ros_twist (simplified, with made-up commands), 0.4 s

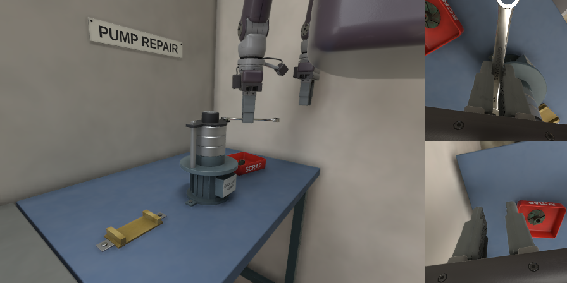R 253 -344 248, 0 1 -100, 1 100 1, 26. L 336 -95 205, 0 -2 -100, -58 81 -2, 13. Base. Camera 56 447 276, 58 -79 -23, -80 -60 3

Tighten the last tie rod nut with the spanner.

right_twist: {linear: {x: 0.000, y: 0.000, z: 0.000}, angular: {x: 0.00, y: 0.00, z: 0.00}}
right_gripper: {position: 0.026}
left_twist: {linear: {x: -0.006, y: 0.010, z: 0.000}, angular: {x: -0.01, y: 0.00, z: -0.20}}
left_gripper: {position: 0.000}
cmd_vel: {linear: {x: 0.000, y: 0.000}, angular: {z: 0.000}}
